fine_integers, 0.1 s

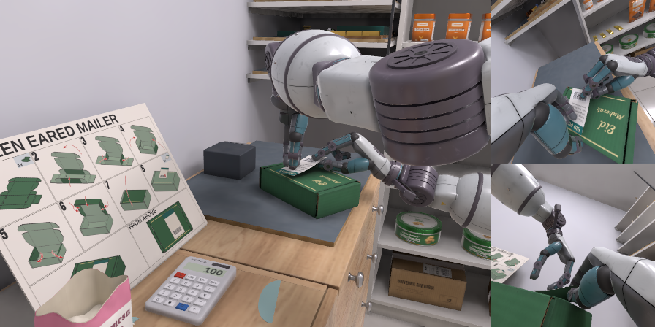R 717 -128 103, 93 25 -28, 31 -11 94, 0, tips 22 51 153, 25 67 155, 9 55 79. L 764 -50 118, -7 20 -98, -31 93 21, 38, tips 22 -29 153, 30 -87 154, 6 -87 154. Base. Camera 466 859 422, 40 -86 -31, -90 -43 1
71710,-12818,10303,14320,15418,13400,0,2151,5142,15274,2466,6708,15512,864,5473,7891,76429,-4989,11765,4929,-30518,-3312,3774,2167,-2870,15321,2963,-8667,15433,567,-8701,15414,0,0,0

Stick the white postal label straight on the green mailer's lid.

71721,-12669,10454,14291,15424,13400,0,2242,5918,14986,2665,5739,15135,863,5475,7882,76386,-4858,10267,4934,-30603,-3205,3726,2164,-2877,15323,3007,-8677,15444,645,-8698,15463,-3,16,-2
